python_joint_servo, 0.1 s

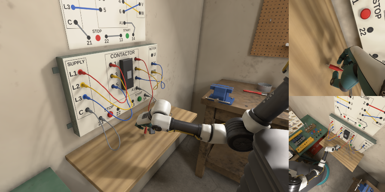R joints 16 8 80 -19 -62 3, 524 -379 31, -6 -42 -91, 99 -13 0, 11, tips 17 28 107, 18 66 108, 6 43 74, -10 40 66, -22 39 59. Torso joints 448. Base. Camera 348 306 549, 23 -88 -41, -97 -25 -2
arm.servo_j([0.280, 0.143, 1.402, -0.334, -1.075, 0.053])
arm.gripper.move(0.011)
arm.move_thumb(0.017, 0.028, 0.107)
arm.move_index(0.018, 0.066, 0.108)
arm.move_middle(0.006, 0.043, 0.074)
arm.move_ring(-0.010, 0.040, 0.066)
arm.move_little(-0.022, 0.039, 0.059)
torso.move(0.448)
base.move(0.000, 0.000, 0.000)

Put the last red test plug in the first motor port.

arm.servo_j([0.291, 0.166, 1.356, -0.314, -1.040, 0.066])
arm.move_thumb(0.018, 0.028, 0.107)
arm.move_middle(0.006, 0.044, 0.074)
